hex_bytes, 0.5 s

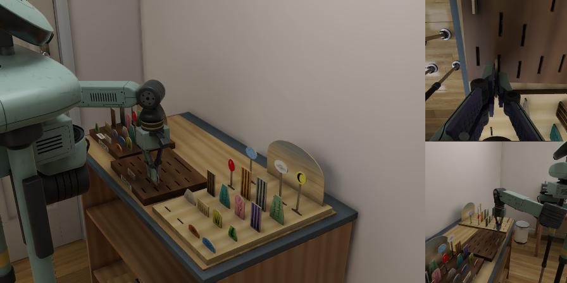R -166 694 1275, 0 100 -1, 85 0 53, 3. Base. Camera 784, 0 42 91, 100 -1 0

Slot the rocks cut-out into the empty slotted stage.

D2A84E809805804848FFF800800800
